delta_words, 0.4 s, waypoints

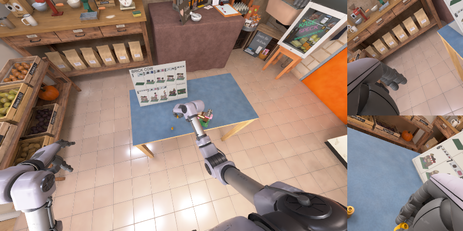R 30 764 397, -1 100 1, -89 -2 46, 6, tips 15 36 124, 21 56 126, 5 58 125, -11 40 60, -27 38 54. L -457 535 80, 0 100 0, 39 0 -92, 96, tips 15 12 123, 26 -105 124, 5 -106 125, -16 -106 122, -40 -102 103. Base. Head -23 62. Camera 842, 0 88 47, 100 0 0

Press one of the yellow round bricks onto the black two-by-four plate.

R right 92 up 51 away 11 tipaway 1 cw 21 tipleft 1 close 6t504532486i498481492m500485492r500501497l500502497 L right 0 E501500
